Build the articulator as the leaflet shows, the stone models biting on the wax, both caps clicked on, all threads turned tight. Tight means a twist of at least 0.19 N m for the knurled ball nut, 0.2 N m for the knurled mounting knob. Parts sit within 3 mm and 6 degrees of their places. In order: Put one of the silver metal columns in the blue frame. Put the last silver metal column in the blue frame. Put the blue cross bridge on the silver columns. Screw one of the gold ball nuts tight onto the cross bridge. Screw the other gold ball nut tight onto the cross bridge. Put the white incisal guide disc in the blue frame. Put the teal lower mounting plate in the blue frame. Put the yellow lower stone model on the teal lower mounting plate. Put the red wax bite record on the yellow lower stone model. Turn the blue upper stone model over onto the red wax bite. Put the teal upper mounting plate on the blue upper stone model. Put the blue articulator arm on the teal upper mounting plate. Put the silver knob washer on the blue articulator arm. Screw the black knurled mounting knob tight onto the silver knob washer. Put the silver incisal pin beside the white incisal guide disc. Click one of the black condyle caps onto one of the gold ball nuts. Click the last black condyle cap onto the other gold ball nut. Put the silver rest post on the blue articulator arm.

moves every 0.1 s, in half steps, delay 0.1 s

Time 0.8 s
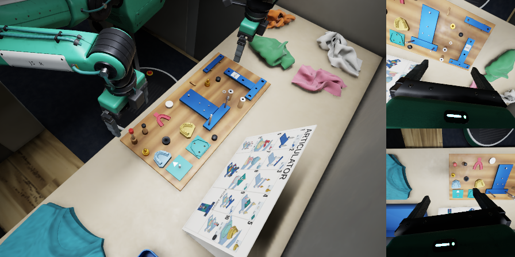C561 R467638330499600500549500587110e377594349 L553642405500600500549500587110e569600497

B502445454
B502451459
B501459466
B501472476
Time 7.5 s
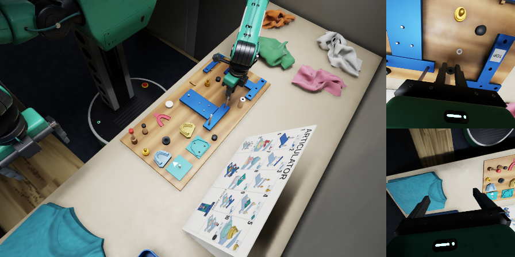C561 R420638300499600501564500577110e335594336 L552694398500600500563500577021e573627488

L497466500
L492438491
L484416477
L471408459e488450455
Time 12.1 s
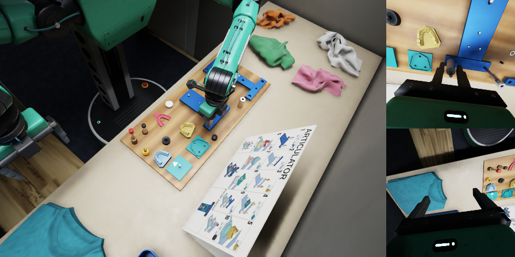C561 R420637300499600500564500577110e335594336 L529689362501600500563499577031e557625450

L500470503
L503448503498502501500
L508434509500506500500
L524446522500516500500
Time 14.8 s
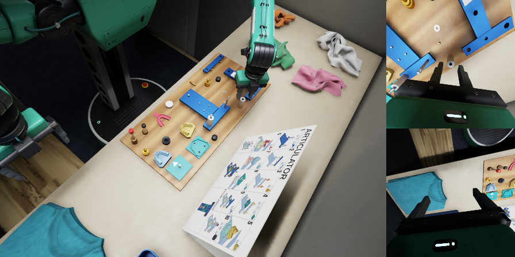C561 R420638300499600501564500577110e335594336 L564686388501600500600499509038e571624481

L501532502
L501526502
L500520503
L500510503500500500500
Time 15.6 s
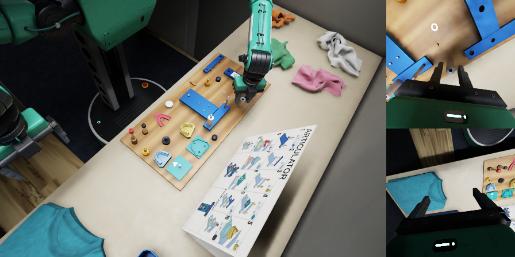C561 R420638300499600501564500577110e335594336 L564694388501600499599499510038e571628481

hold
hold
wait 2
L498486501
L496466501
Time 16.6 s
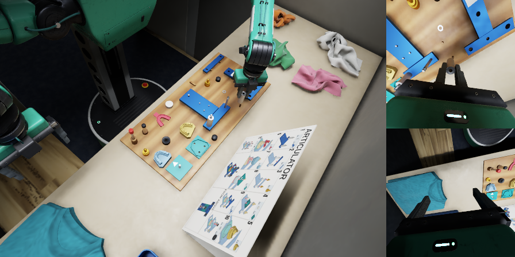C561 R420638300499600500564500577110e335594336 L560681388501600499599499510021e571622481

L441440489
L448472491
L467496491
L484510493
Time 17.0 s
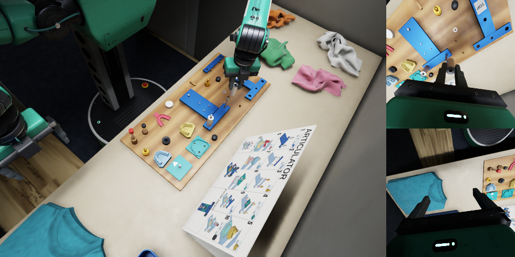C561 R420638300499600501564500577110e335594336 L549668385501600500599499510021e570615476

L496512498
L498506501
hold
hold
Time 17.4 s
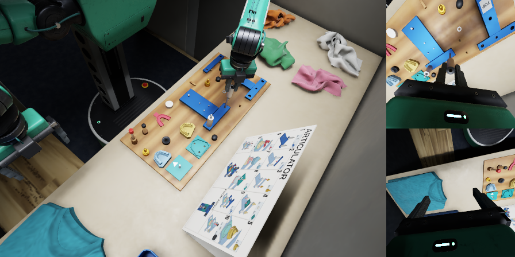C561 R420637300499600500564500577110e335594336 L546669384501600500599499510021e569616475

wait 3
L500506500
L499510498
L500512500
L500510503
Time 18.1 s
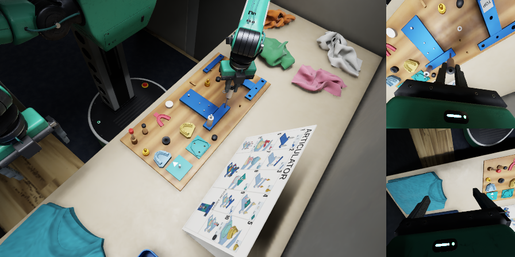C561 R420638300499600501564500577110e335594336 L546671383501600500599499510021e569616474

L500506503
hold
hold
L500516503
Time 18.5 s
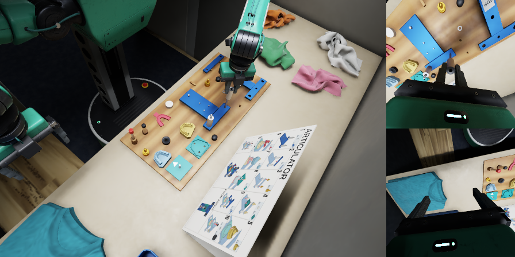C561 R420638300499600501564500577110e335594336 L546672383501600499599499510021e569617474

L500534503
L500552503
L500560503
L500556503
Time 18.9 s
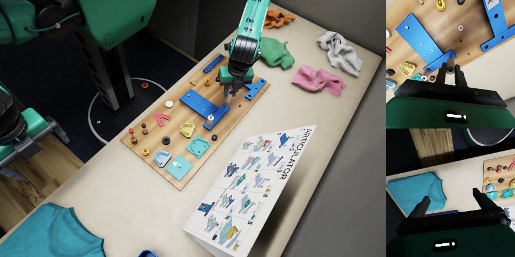C561 R420638300499600501564500577110e335594336 L546678383501600500599499510021e569621474

L500546503e500516497
L498532504
L500518503
L500508503
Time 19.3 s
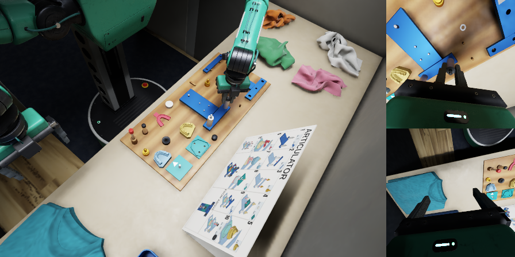C561 R420637300499600501564500577110e335594336 L546688383501600500599499510021e569625474

hold
L500504503
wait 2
L500504503500500500510
hold
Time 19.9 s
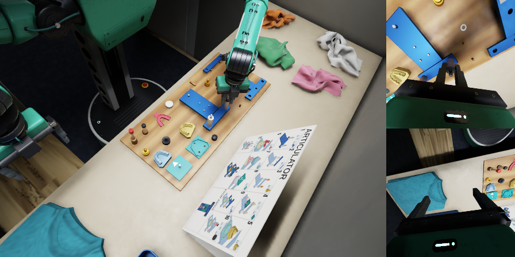C561 R420638300499600501564500577110e335594336 L546689383501600499599499510021e569625474

hold
hold
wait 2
L500486503
L499470506500502500500
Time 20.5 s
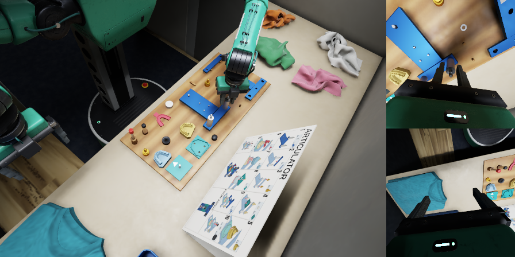C561 R420637300499600500564500577110e335594336 L546689383501600500599499510031e569625473

L498460525500510500500
L494464549500518500500
L491484580500526500500
L488508601500534500500e521498587
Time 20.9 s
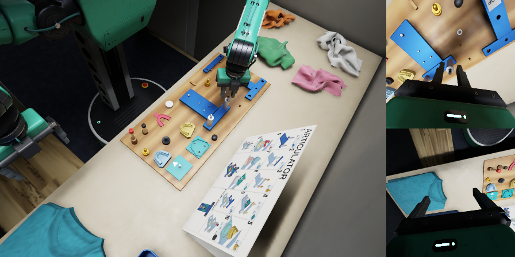C561 R420638300499600501564500577110e335594336 L546682388501600500600499503031e571622478

L487520610500538500500e517504592
L486518608501538502509e513506593
L486520611501538502500e507506596
L486520611501538502500e502504600
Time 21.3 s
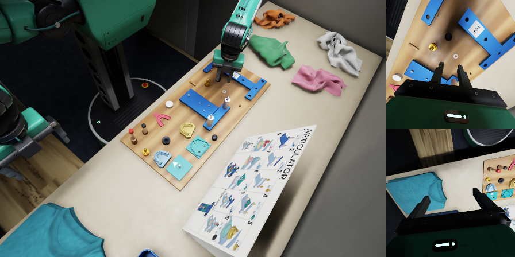C561 R420637300499600501564500577110e335594336 L543684410501600499597499477040e574623498

L486520611500538500500
L486518605500538500500
L487518597503534500500
L490514581503528500500
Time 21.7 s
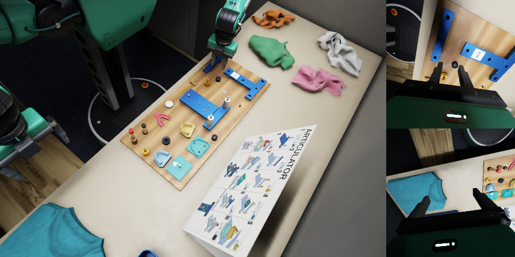C561 R420637300499600501564500577110e335594336 L540688433501600498587498450040e574624520

L493510558501520502500
L495508535500512500500
hold
L498502504
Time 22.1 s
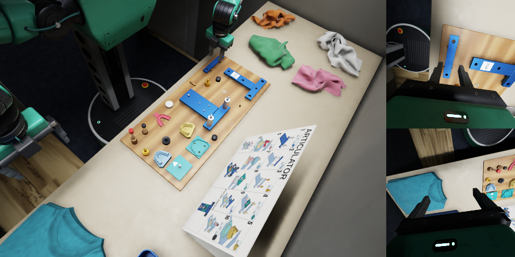C561 R420637300499600501564500577110e335594336 L539690445501600499578499438040e571625533

hold
hold
hold
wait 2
L500514503
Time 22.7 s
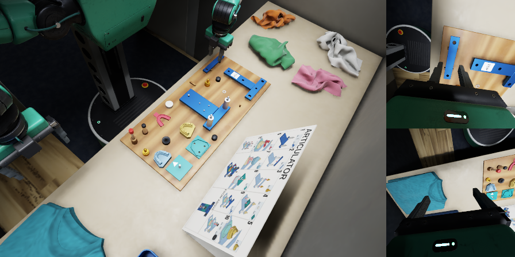C561 R420637300499600500564500577110e335594336 L538690446501600499577499437040e571625533

L500528503
L500538503
L500542503
L500536503e501508494
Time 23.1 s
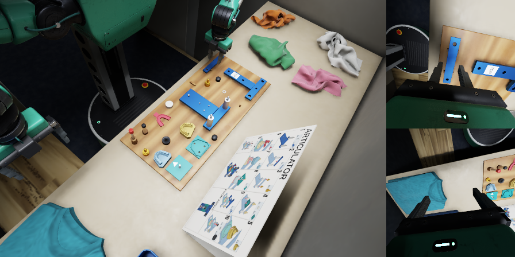C561 R420637300499600500564500577110e335594336 L539696446501600499577499437040e571628533

L500524503
L500512503500500500500
hold
L498502501
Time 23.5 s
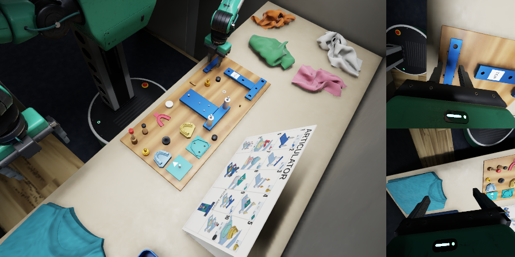C561 R420637300499600500564500577110e335594336 L539700447501600500577499437040e571629532

L498502501500500500460
hold
hold
hold
hold
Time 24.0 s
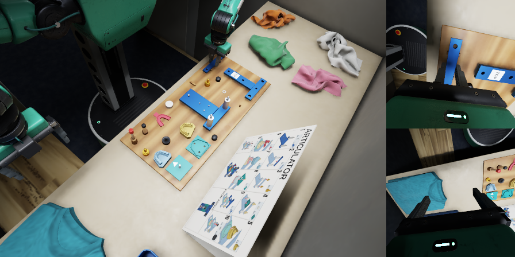C561 R420637300499600500564500577110e335594336 L539700447501600500577499437023e571629532

hold
L500486500
L499470490
L499460462
L498456432
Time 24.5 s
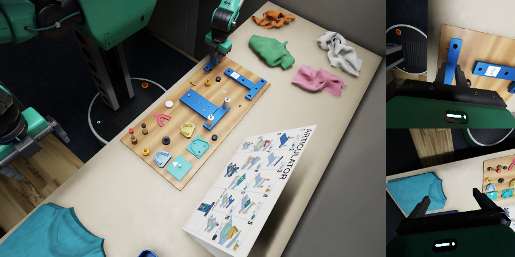C561 R420637300499600500564500577110e335594336 L539696445501600500577499437023e571628532

L498458410
L498464400e513478398
L498468398e507476396
L498470395
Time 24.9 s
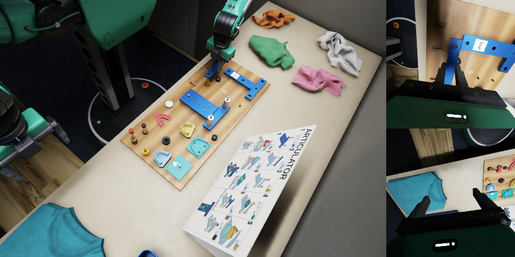C561 R420637300499600500564500577110e335594336 L538687425501600500577500437023e574624513

L497472396
L498470398
L499470399
L498472398
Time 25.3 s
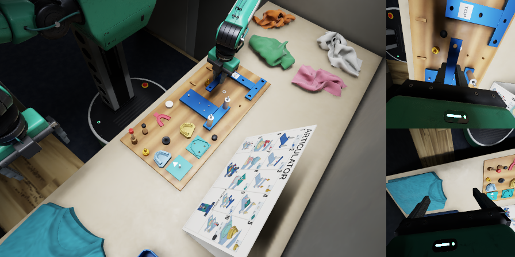C561 R420638300499600500564500577110e335594336 L538681402500600500577500437023e573621491

L499476399e473484405
L500484406e471484415
L498492423
L498502442
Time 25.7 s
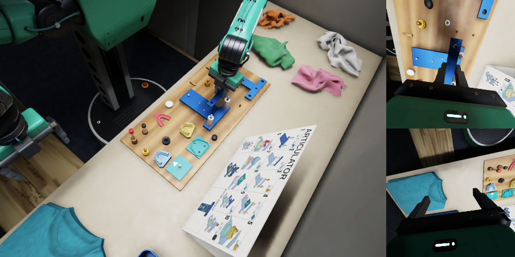C561 R420638300499600501564500577110e335594336 L538676381500600500577500437023e568618471

L499512464
L500516484
L502512496
L501504502
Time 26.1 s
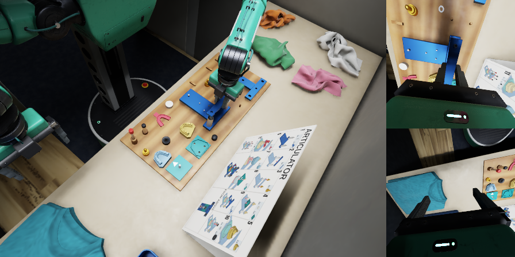C561 R420638300499600500564500577110e335594336 L537678373501600500577499437023e565620463

hold
hold
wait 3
L500506500498502501500
L502510499
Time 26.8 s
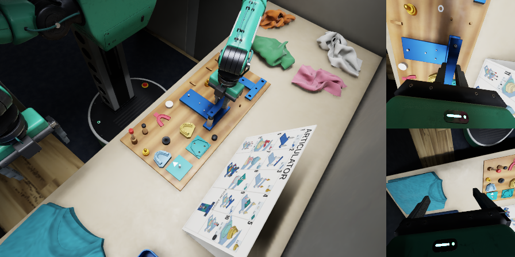C561 R420638300499600501564500577110e335594336 L538678373501600500577499437023e565620463

L502512499
L500512500
hold
hold
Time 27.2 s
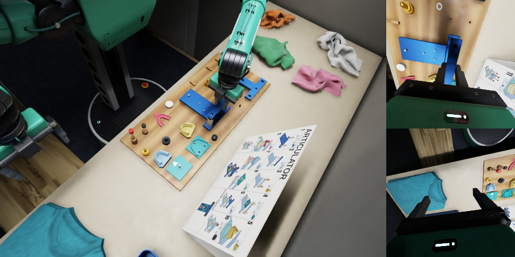C561 R420638300499600501564500577110e335594336 L538681373500600499577499436023e565621462

L500500503
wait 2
L500506503
L500512503
L500514503
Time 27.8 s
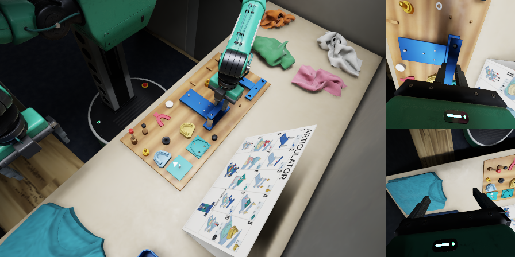C561 R420638300499600501564500577110e335594336 L538681373500600499577499436023e565622462

L500512503
hold
hold
hold
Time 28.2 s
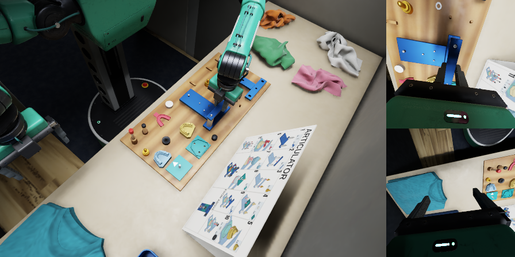C561 R420638300499600501564500577110e335594336 L538682373501600500577499436023e564622462

hold
L498506501
L497504500
L500502500
hold
L501502502
L503504503
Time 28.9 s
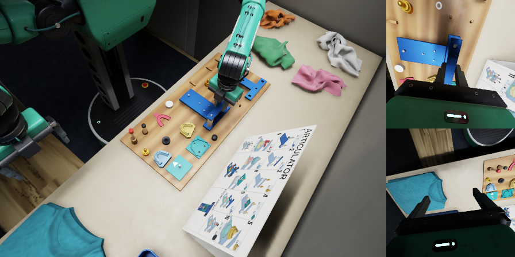C561 R420637300499600500564500577110e335594336 L538682372500600500577500436023e564623462

hold
L501504504
L499504506
hold
L497504503
hold
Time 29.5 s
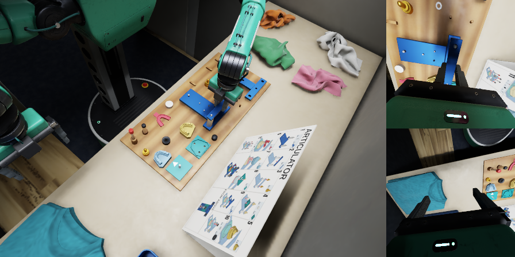C561 R420638300499600501564500577110e335594336 L538683373500600499577499436023e565623463

L497498500
L500500500
L500502500
L500504503
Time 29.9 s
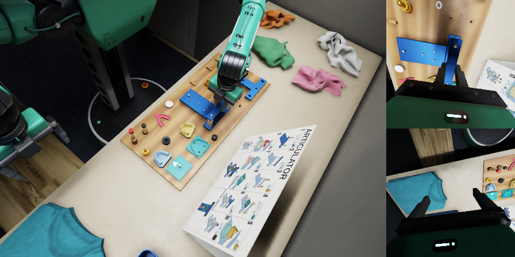C561 R420637300499600500564500577110e335594336 L538683373500600499577499436023e565623462

L500504503
hold
hold
L500504503
L500506503
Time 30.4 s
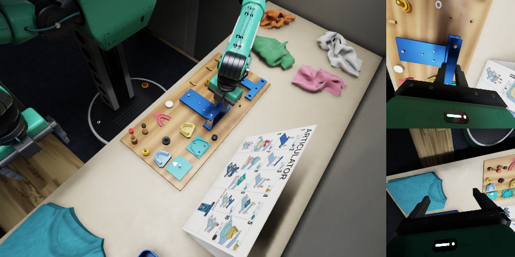C561 R420638300499600501564500577110e335594336 L538683373500600499577499436023e565623462

L500508503
L500508503
hold
hold
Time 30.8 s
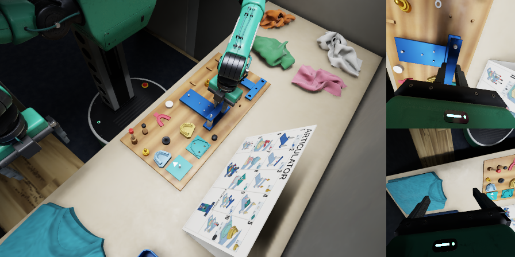C561 R420637300499600500564500577110e335594336 L538684373500600499577499436023e565624463

hold
L500506503502500499510
hold
hold
hold
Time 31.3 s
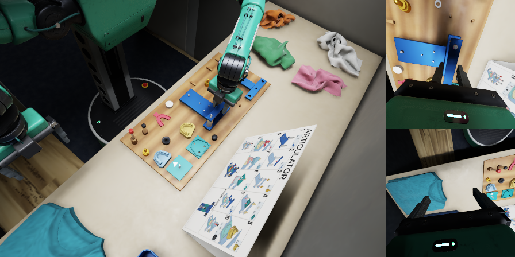C561 R420638300499600501564500577110e335594336 L538685372500600499577499436033e564624462

L500500503
hold
hold
L500486503
L499470508498494501500
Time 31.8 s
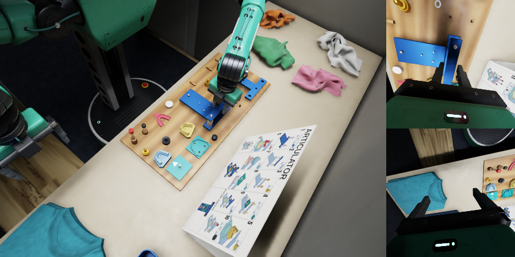C561 R420638300499600501564500577110e335594336 L538685372500600500577499436033e564624462

L494460531498476501500e512474527
L491462557500454500500e517468543
L487482578500436500500
L485510591500426500508
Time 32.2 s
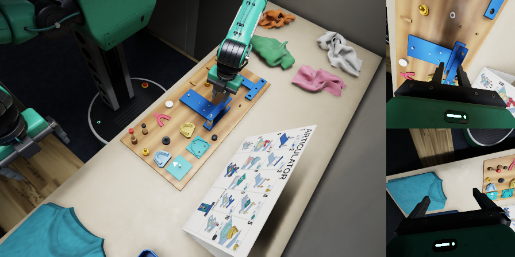C561 R420638300499600501564500577110e335594336 L536677381500600499590499456033e567619468

L484528594500420500500
L483538598501418502500e521512571
L484540594501422502500e518514571
L485536588501428502500e513514565
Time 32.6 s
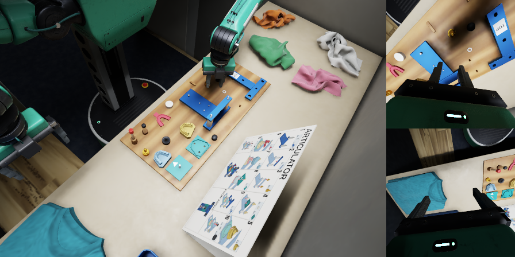C561 R420637300499600501564500577110e335594336 L533682400501600499599499513041e572621483

L485532575501438502500e509514555
L488524557500452500500e506510542
L492518540500466500500
L496512527501480502500
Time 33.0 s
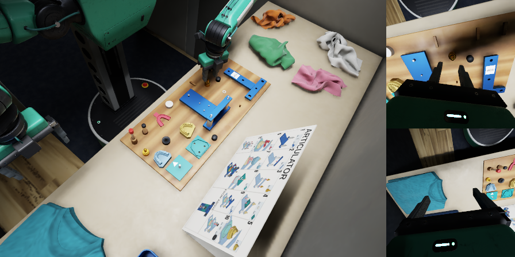C561 R420637300499600500564500577110e335594336 L530689414501600499585500553041e574623495

L499506511501492502500
hold
L500502503
hold
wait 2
